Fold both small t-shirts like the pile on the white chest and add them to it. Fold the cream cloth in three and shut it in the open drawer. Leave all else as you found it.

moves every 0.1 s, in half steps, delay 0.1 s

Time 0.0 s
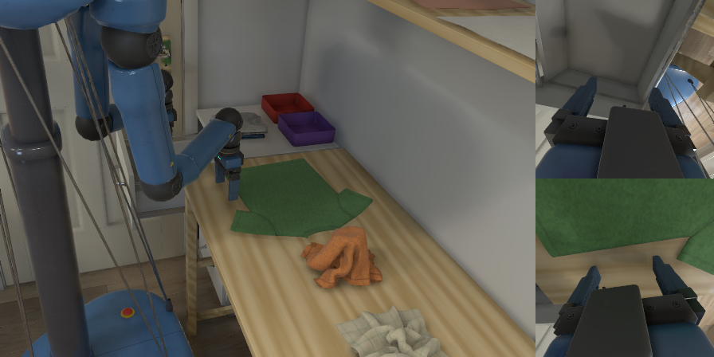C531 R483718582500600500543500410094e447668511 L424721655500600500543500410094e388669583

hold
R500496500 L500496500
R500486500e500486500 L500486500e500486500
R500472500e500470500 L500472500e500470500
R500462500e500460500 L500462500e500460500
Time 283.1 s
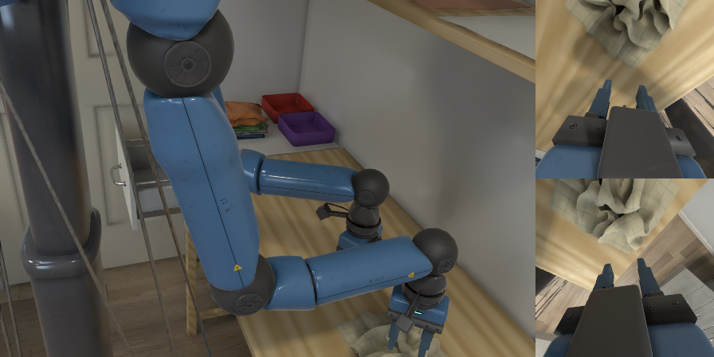C531 R576691413503600500594498465044e498634393 L558691459502600501432502427045e481633485

R498524495500468500500 L499522491500518500500
R498524495500468500500 L500524489501516498500
R497524497501468498500 L500524489501516498500
R497524497499468497500 L499522491501518498500
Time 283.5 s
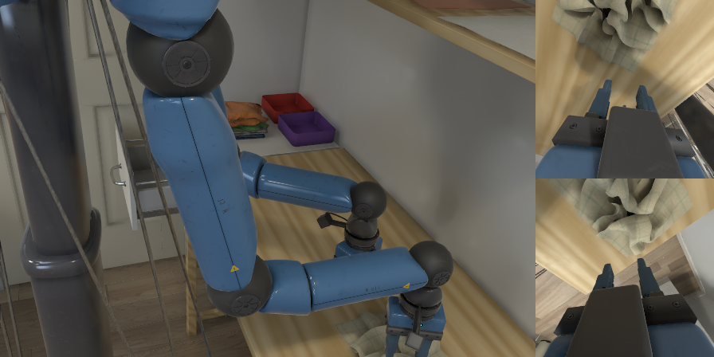C531 R576696412503600501599497490044e497634392 L558697457503600502423503437045e481633485

R497522497499468497500 L499524491501518498500
R499522497501468498500 L499524491500518500500
R500524496501468498500 L499524491500518500500
R498524495499468497500 L500524489501518498500
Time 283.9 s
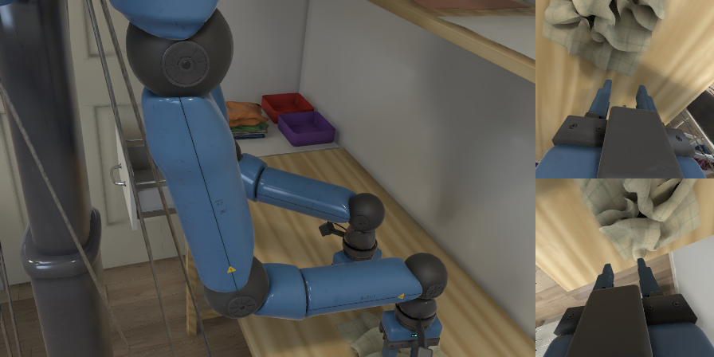C531 R575702411504600501599496515044e496635392 L558702455504600502414504448045e482633484

R497524497498468499500 L500522489501518498500
R497522497500468500497 L499522491501516498500
R497516497501476498500 L500518494500514500500
R499510497501484498500 L500510496500510500500
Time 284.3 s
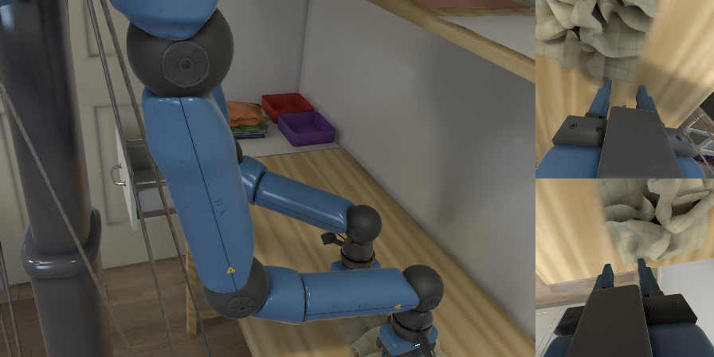C531 R575707411504600502592495539044e495635392 L558707453505600502408505460045e483632483

R498506499500492500500 L501504496
R500502500
hold
hold
hold
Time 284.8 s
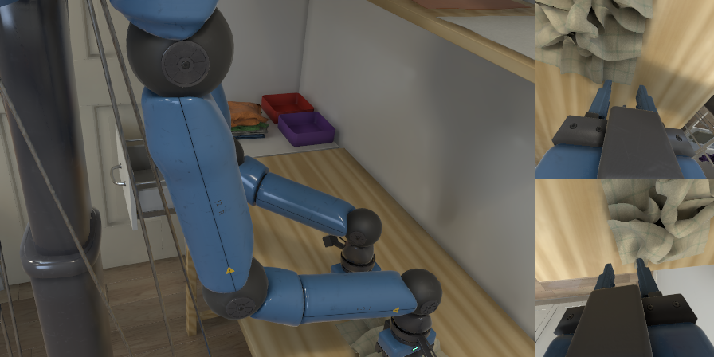C531 R575708410505600502590495543041e495635392 L558708452505600501407505463045e483632482

hold
R501520498499496502497 L497522501499500502497
R501542496496494505500 L495542502498500506500
R503550497496496505500 L497550501
R503546499499498502500 L499546502499500502500
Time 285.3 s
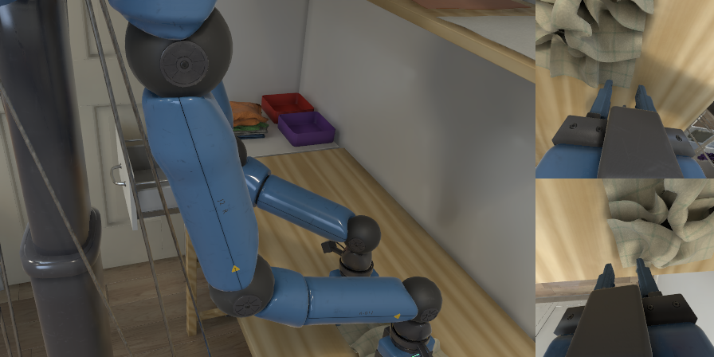C531 R575714410502600501589498546038e498634392 L557714453502600501407502463042e485632482

R503532499 L499532502
R498518499 L500518500
R498510499 L500510500
R500510500500500500496 L500508500500500500495
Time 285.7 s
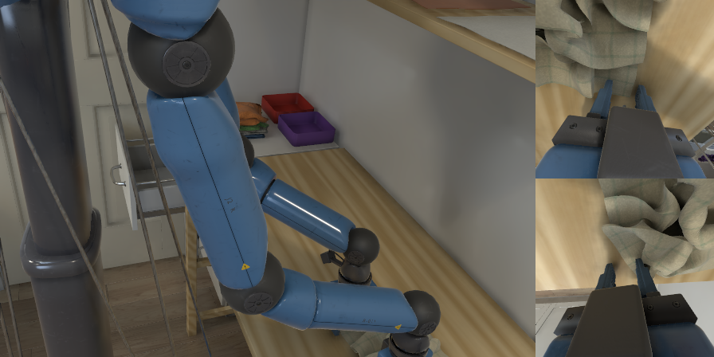C531 R575721410502600501589498546038e501633393 L557721453502600501407502463042e488630481

R504506501 L502506501
R502504501500500500496 L504504501500500500490
R504504501 L506504502
R503504503499500502496 L503504503500500500493
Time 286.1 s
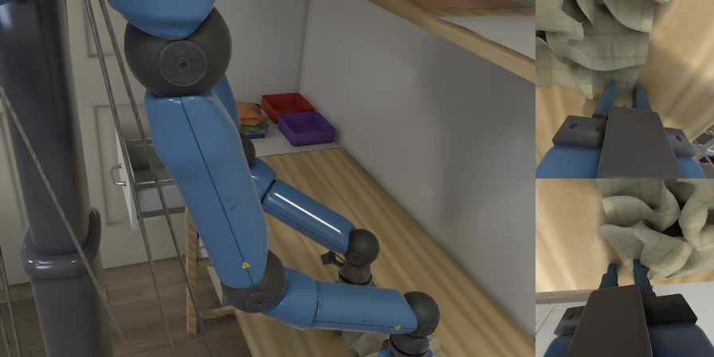C531 R576722410503600501589497546030e502633393 L558722453502600501407502463032e490630480

R503504503 L505504504
R502504501500500500496 L503504503499500502496
R504504501 L505504504
R504504501499500502496 L505504504499500502494
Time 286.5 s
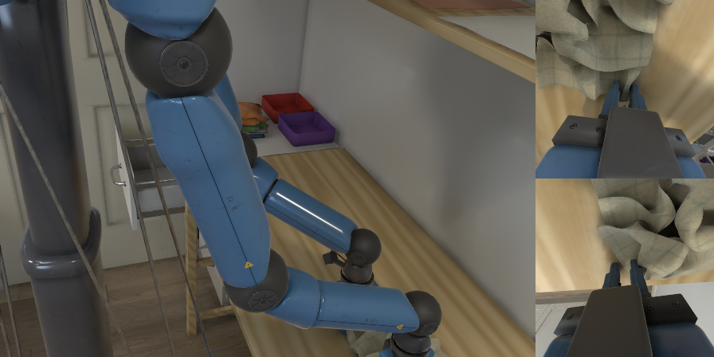C531 R577721410503600501589497546021e503633393 L559722453502600500407502463021e490629480

R506504502 L505504504
R503506503500500500494 L505506504500500500496
R503506503 L506506502
R504506501499500502494 L503506503502500501495
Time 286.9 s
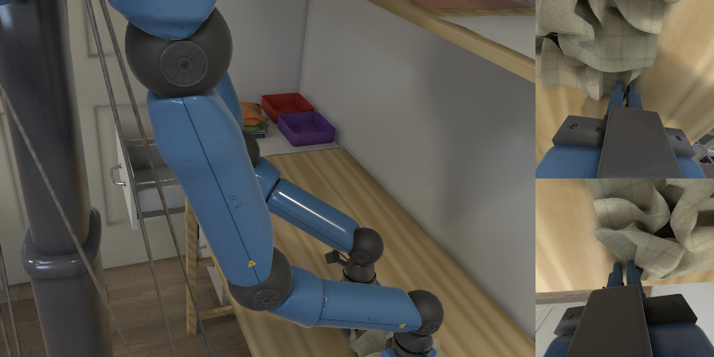C531 R578721411503600501589497546011e504632394 L560722454502600500407502463011e492629480

R507506505499500502494 L507504505500500500495
R507506505 L507506505
L507506503
hold
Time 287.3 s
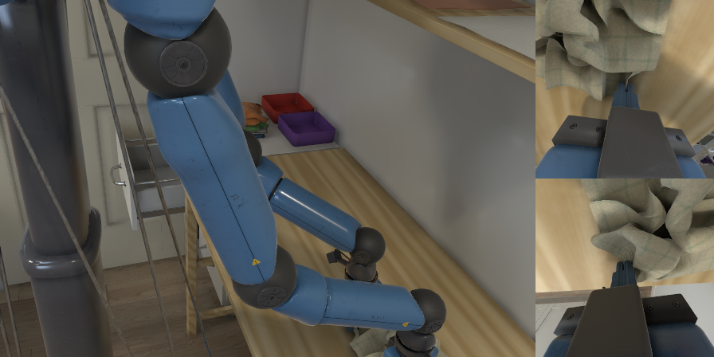C531 R579721412502600501589498546001e506632394 L561722454503600500407503463003e493628480

hold
hold
R502506501
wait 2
R501496503 L500496506
R503484503501502498500 L501484509501502498500
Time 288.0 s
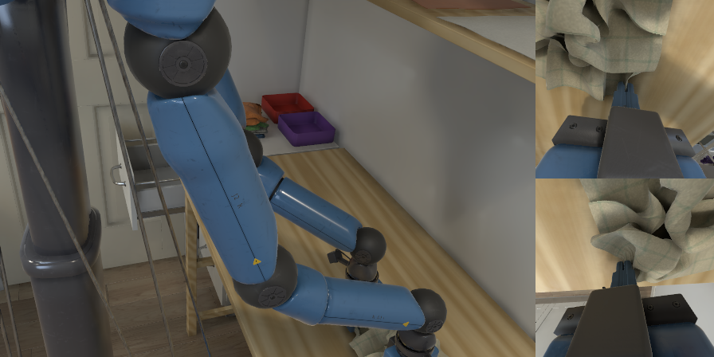C531 R579721412502600501589498546001e506632394 L562721455503600500407503463003e493628480

R505468504501502496500 L502468511501502496500
R500460504501502496500 L498460516503502497500
R500458506504504495500 L497456518501502496500
R501458509504504495500 L497458518501502496500
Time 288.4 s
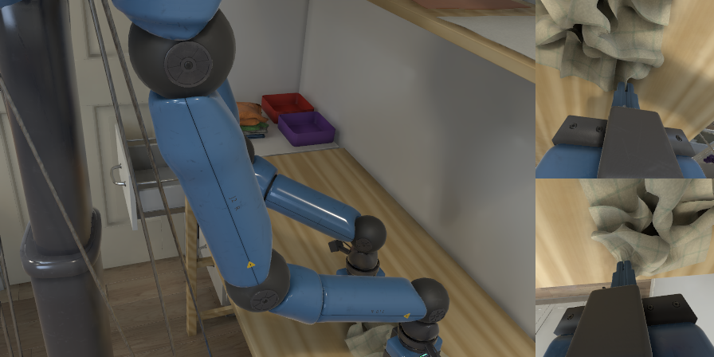C531 R580714413505600502589495545000e503633394 L562714458505600502407505464003e488631482

R503462510501504496500 L500462522501502496500
R507464511501504498500 L503466525501502496500
R506468513501504498500 L502468529
R505468515501504496500 L503468531501500496500
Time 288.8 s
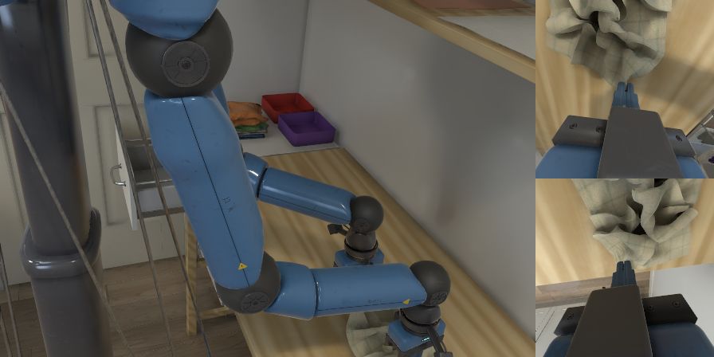C531 R581706415508600503591492541000e500634393 L562706463508600502406508466003e483633485

R503468516501504496500 L501468532501502496500
R501468515501504498500 L501468532501502496500
R501468515501504498500 L501468530
R505468515501504496500 L502468533503502499500
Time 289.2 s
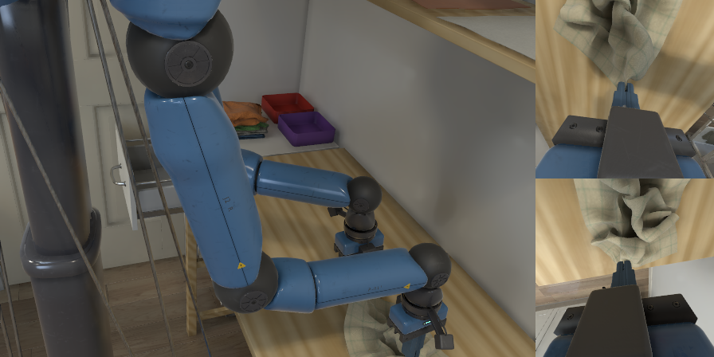C531 R581699418510599504592489539000e499634394 L562699470510599503406511467003e479634488

R505468515501504496500 L502468533503502497500
R505468515501504498500 L503470531
R504468517501504498500 L501470530501502498500
R503468516501504496500 L501468532501502496500
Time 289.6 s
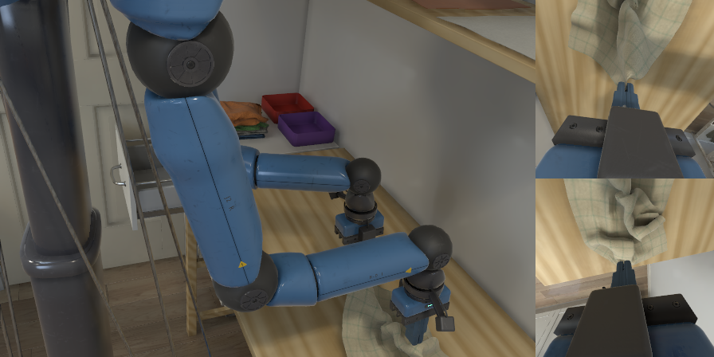C531 R583691422513599504593487536000e499634395 L563691477512599504406513468003e478634490

R503468514501504496500 L501468532501502496500
R503468514501504498500 L502468533501502496500
R504468517503504499500 L503468531
R504470517503504497500 L503468531501500498500
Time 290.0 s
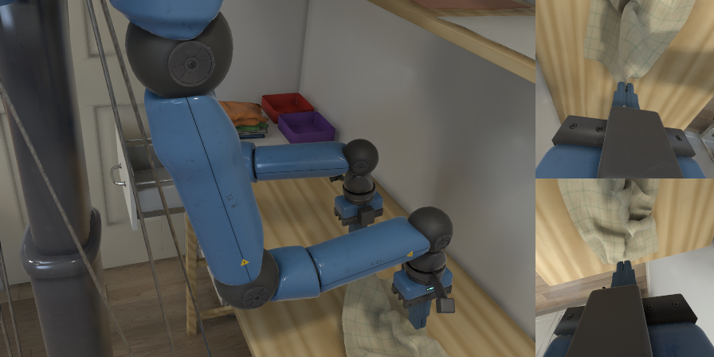C531 R583684425515599505593484532000e499634395 L564684485515599505406516469003e476635491

R502476511501504498500 L502476524501502498500
R502482507 L500484517
L499492508501500498500
R500498500501500498500
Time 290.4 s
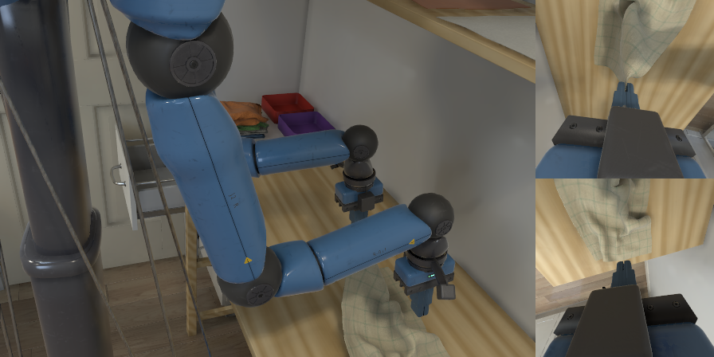C531 R584679428516599505594483530000e500633396 L564679489516599505406517470003e476635492

hold
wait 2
L500498500
hold
hold
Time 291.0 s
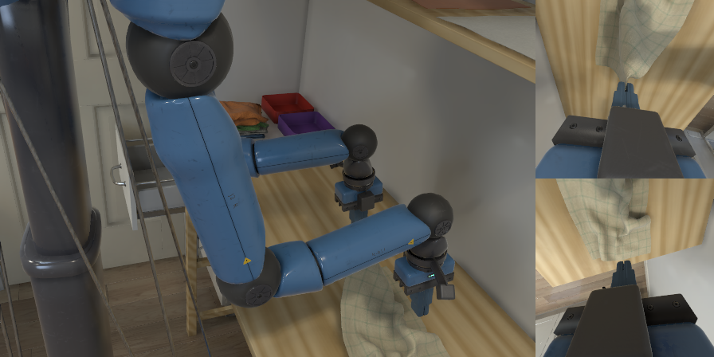C531 R584679428517598505594482530000e500633396 L564679489517598505406517470003e475635492

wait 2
L501500498
L498500495 B501500502
L495500490500502500500 B503500504
L495500485 B506501506
L494500481500504500500 B507502508
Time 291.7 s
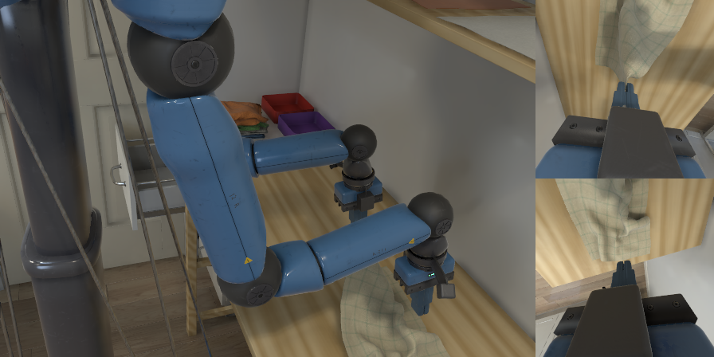C531 R584679428517598506593482531000e501633397 L564679489517598505406517470003e475635492

L493500478500506500500 B509502510
L490500475500506500500 B510502512
L488500470500506500500 B512503514
L487500465500506500500 B513503515
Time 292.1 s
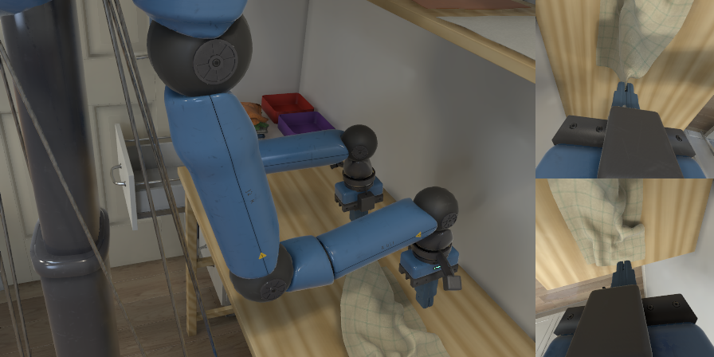C531 R588679434517598506593482534000e506633400 L564679489517598505406518471003e476635494

L486500463500506500500 B513503516
L484500462500506500500 B514503518
L483500459500506500500 B515503518
L483500459499508502500 B515503518
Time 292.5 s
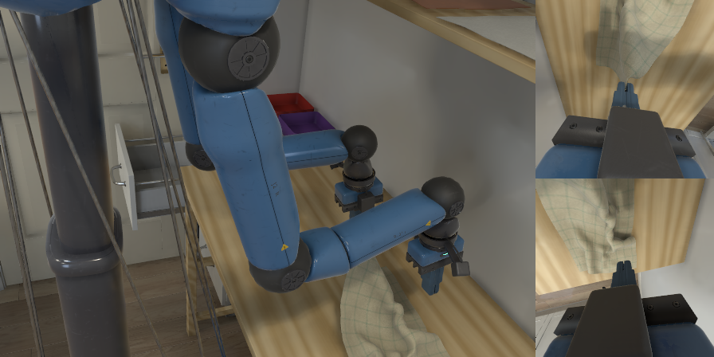C531 R594679444516598507591482538000e513633405 L564679489517598505406518470003e476636497

L486500458499508502500 B515504518
L485500460498508499500 B515504519
L484498462498506499500 B515503518
L484498462500506500500 B514503517
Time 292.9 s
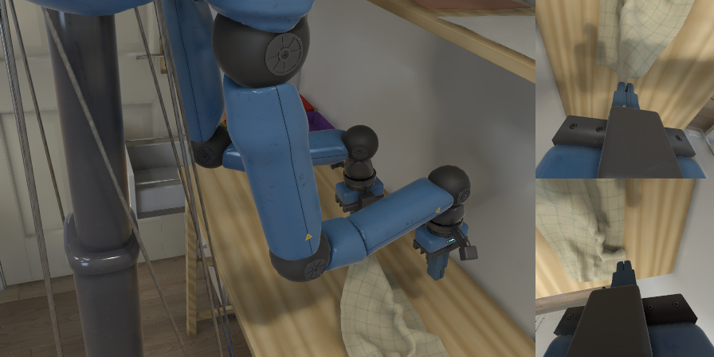C531 R600679455516598508588482543000e521633412 L564680489517598505406517470003e477636500

L486500463500506500500 B513503515
L487500467500506500500 B512503514
L487498472500506500500 B511502513
L490500475 B509502512
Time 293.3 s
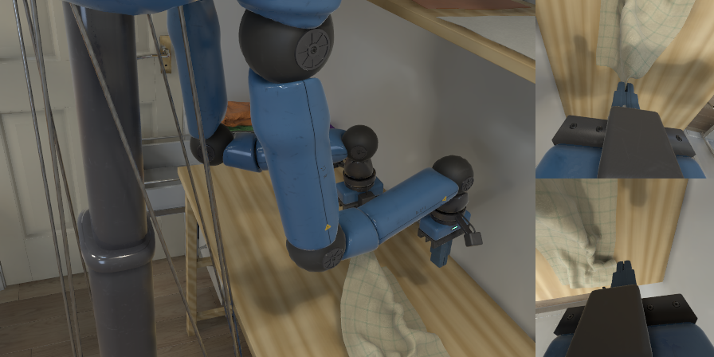C531 R604679465515598508586482548000e528633418 L564679489517598505406518470003e478636503

L491500477500504500500 B507502510
L492498482 B506502507
L493498489498502499500 B504501505
L498500495 B502500503
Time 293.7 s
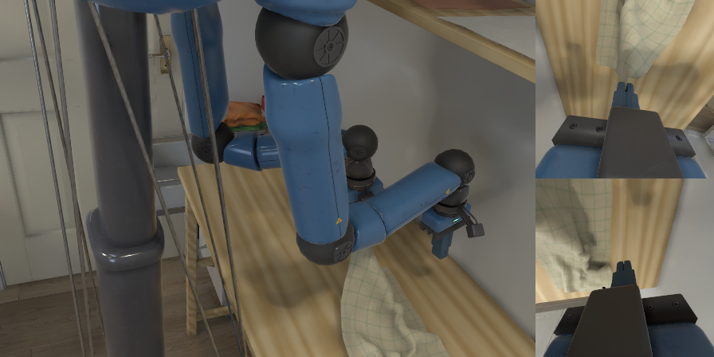C531 R606679471515598509585482550000e532633422 L564679489517598506406518470003e478636505

L499500497
hold
hold
hold
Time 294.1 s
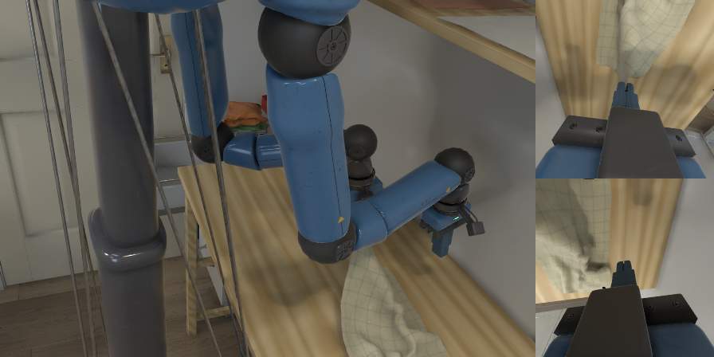C531 R607679472515598509584482551000e532633423 L564679489517598505406518470003e478636505

hold
R497506507498492499506 L495504502
R492512514497482501508 L489510502498500499500
R486518520496474500500 L484516503496502499500
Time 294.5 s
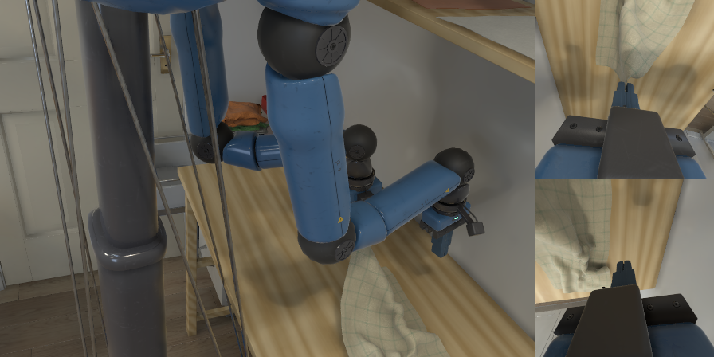C531 R607680473515598509583482553000e532633423 L564680489517598505406517470003e477636506

R484522526494470500504 L479520505497502497500
R483524528494468500500 L476522506497502497500
R483524528496466500505 L479522505494502498500
R483526528496466500500 L479522505494502498500
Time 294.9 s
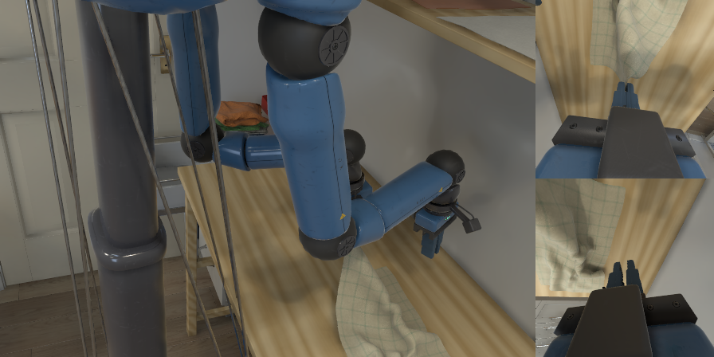C531 R603685478513599508569485571011e533633425 L559684490519598502406518470003e471637507

R485526528496466500504 L479522505
R484524526494468500500 L479522505497502497500
R484522526494468500505 L477522504
R483524528496466500500 L477522504496502499500
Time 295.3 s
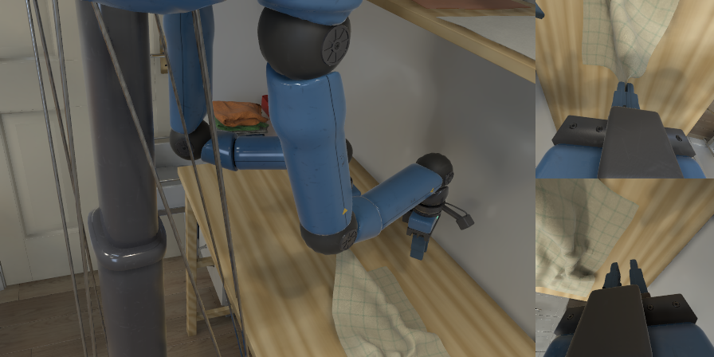C531 R600691485511599506548489587020e533632428 L555689492520598499406519471003e464637509

R483524528496466500504 L479522505494502498500
R485524528496468500500 L479522505
R486524527496468500504 L477522504496502499500
R484524526494466500500 L479522505496502499500
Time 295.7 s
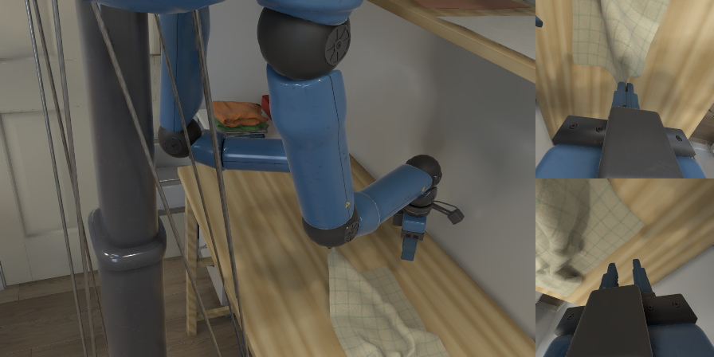C531 R596696491509599505524493597029e535631432 L550694493521598496406519472003e458636510

R483524528494466500505 L479522505497502497500
R483524528496468500500 L477522504497502497500
R484524526496468500504 L477522504496502499500
R486524527496466500500 L479522505494502498500
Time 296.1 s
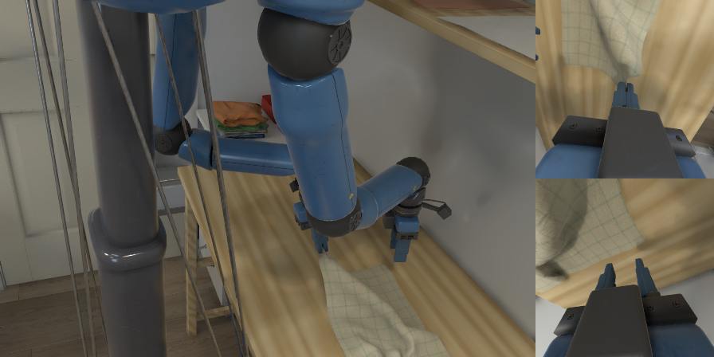C531 R593702497508600502499498600038e536629437 L545700494523597492406520473003e453635510

R486524527496468500500 L479522505
R488518521496474499500 L483516504498502499500
R492510514498482499500 L489510502498502499500
R496504505
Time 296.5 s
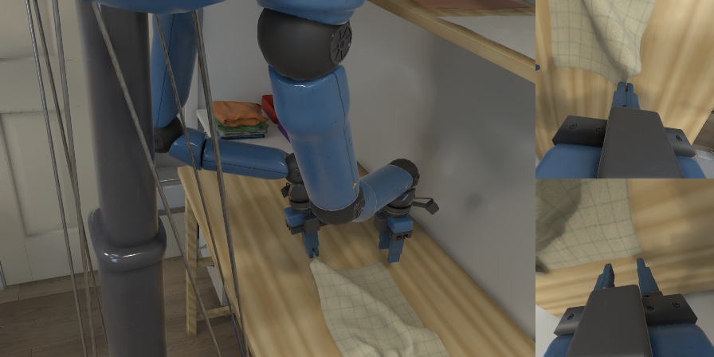C531 R590707503507600500475502597042e538627442 L540704495524597489406520473003e448634510

R497502501500498500503 L498502499
L500500500
hold
hold
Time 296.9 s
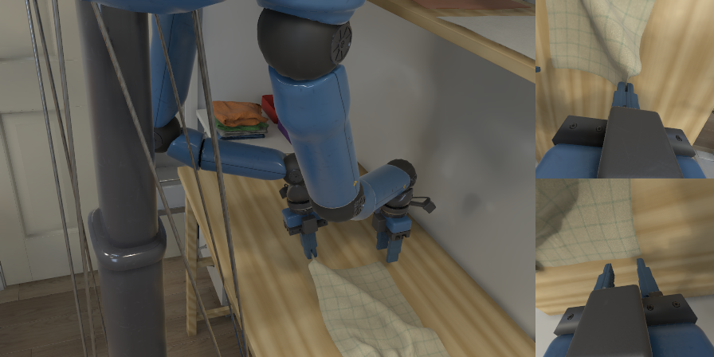C531 R589708503507600500471502596042e538626443 L540705495524596489406520474003e447634510

hold
hold
R496510505499496502500
R491524512499490504500
R487536517498488506500
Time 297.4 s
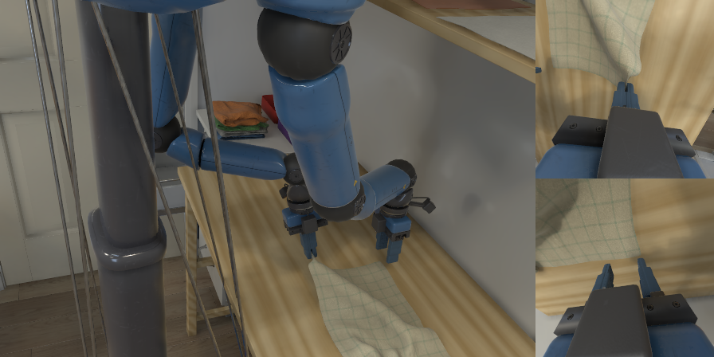C531 R589709504507600500470502595045e538626443 L540705495524596489406520474003e447634510

R485544518498486506500
R491538512
R496528505
R497518501500500500500
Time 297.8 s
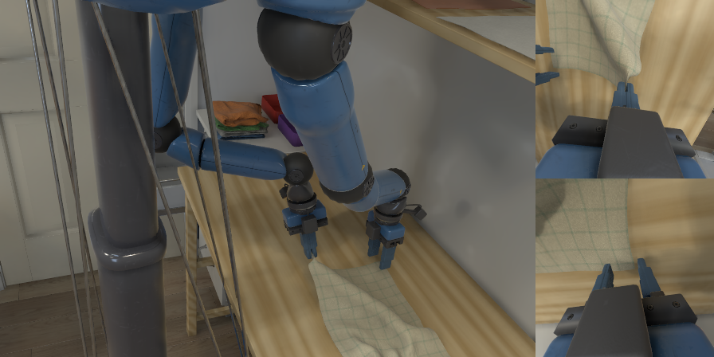C531 R586718507503600499462502592045e543620451 L540705495524596489406520474003e447634510

R498512499
R501512498
R502510501500500500494
R501506498
